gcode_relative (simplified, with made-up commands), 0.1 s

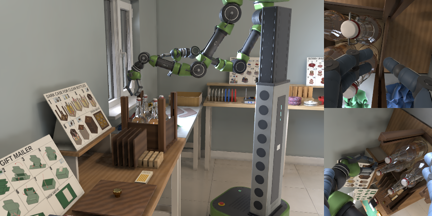R 500 362 1249, 41 65 -64, -26 -59 -76, 126, tips 0 -75 145, 12 74 146, -12 74 146. L 524 618 1094, -12 14 -98, 90 43 -4, 15, tips 0 16 145, 12 -15 146, -12 -16 146. Base. Camera -911 1901 1414, 67 -72 -21, -73 -68 -1

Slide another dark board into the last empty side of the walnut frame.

T2 G91 G1 X-11.9 Y-0.6 Z3.7 A0.1 B-0.2 C0.9 S14.9
